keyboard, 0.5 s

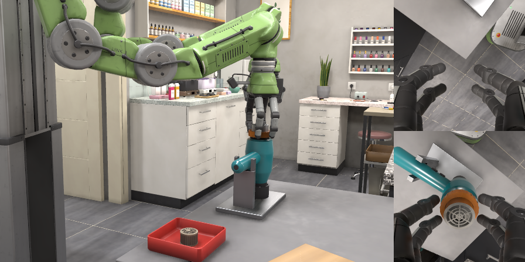R 167 173 1077, 0 100 0, -13 0 99, 57, tips 18 -37 147, 18 36 146, -18 36 146, -18 -37 147. L 203 122 1287, 0 100 0, -99 0 -12, 41, tips 18 29 146, 18 -28 147, -18 -28 146, -18 28 146. Base. Camera 364, 0 16 99, 100 -1 0

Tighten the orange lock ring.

R> q51 x8 thumb 0 6 0 index 0 -6 0 middle 0 -6 0 ring 0 6 0
